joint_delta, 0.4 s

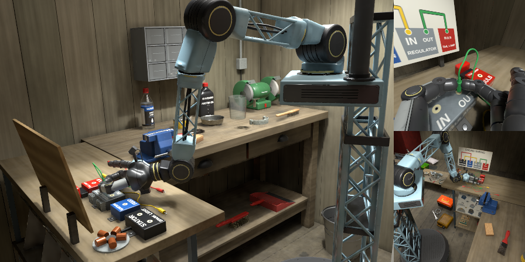R joints -54 75 -10 102 34 -70 97, 719 482 58, 94 28 -21, 28 -96 -2, 5, tips 0 -15 157, 30 115 165, 0 13 159, -30 112 167. Torso joints 716. Base. Camera 32 1384 510, 34 -90 -25, -94 -34 -4

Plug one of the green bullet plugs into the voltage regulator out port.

R501509502492500500499495t500517490i500489508m500472481r500488507 B500500500
